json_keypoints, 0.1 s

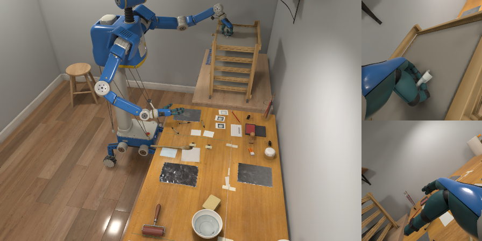R 459 -393 187, 62 78 -5, 78 -61 17, 96, tips 15 -12 123, 21 106 124, 4 106 125. L 744 321 415, 1 0 -100, -91 42 0, 4, tips 18 -33 106, 18 -61 108, 6 -43 73. Base. Camera 749 -1885 1321, -13 76 -64, 99 17 0
{"right": {"points": [384.7, -486.7, 193.3, 414.1, -357.7, 177.4, 504.3, -428.0, 197.0], "thumb": [15.0, -12.0, 123.1], "index": [21.2, 105.6, 124.3], "middle": [4.0, 106.3, 125.3]}, "left": {"points": [743.9, 320.4, 535.0, 733.7, 325.7, 414.9, 755.3, 315.6, 415.0], "thumb": [17.8, -33.3, 106.5], "index": [18.1, -61.3, 107.5], "middle": [6.3, -43.0, 73.1]}, "base": [0.0, 0.0, 0.000]}

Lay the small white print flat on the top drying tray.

{"right": {"points": [384.7, -486.7, 193.1, 414.2, -357.7, 177.2, 504.3, -428.0, 196.9]}, "left": {"points": [743.7, 320.9, 535.6, 724.5, 330.3, 415.5, 764.0, 311.8, 415.7], "thumb": [14.8, -15.6, 114.6], "index": [16.1, -76.4, 114.1], "middle": [6.3, -43.1, 73.3]}, "base": [0.1, -0.1, 0.000]}
